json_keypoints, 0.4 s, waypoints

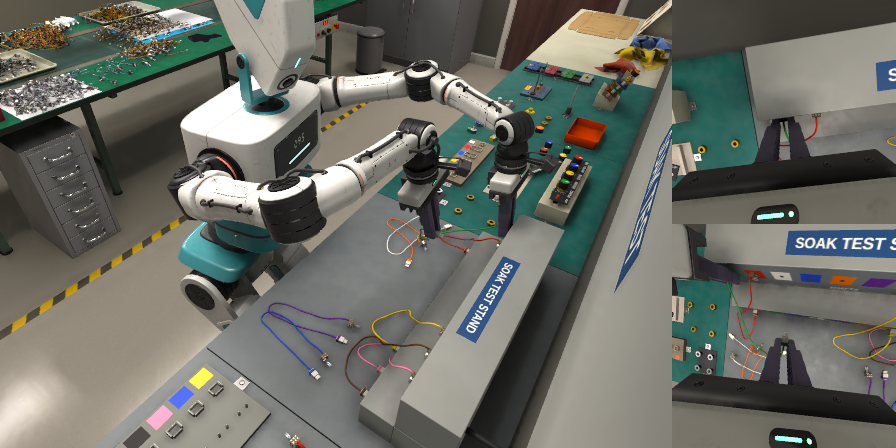R 480 -3 170, 22 20 -95, -18 -95 -24, 11. L 632 128 125, 19 -4 -98, -20 -98 0, 14. Base. Camera 581 -780 820, -30 70 -65, 91 41 2
{"right": {"points": [453.1, -27.0, 284.3, 482.5, 11.9, 173.6, 476.8, -17.7, 166.0]}, "left": {"points": [609.6, 132.2, 242.7, 628.9, 111.3, 124.9, 635.5, 144.6, 125.0]}, "base": [0.0, 0.0, 0.000]}

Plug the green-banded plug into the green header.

{"right": {"points": [455.4, -27.5, 283.0, 483.4, 6.1, 170.8, 479.7, -12.9, 166.0]}, "left": {"points": [609.0, 133.4, 242.7, 626.9, 105.7, 124.9, 636.3, 152.7, 125.0]}, "base": [0.4, -0.1, -0.001]}
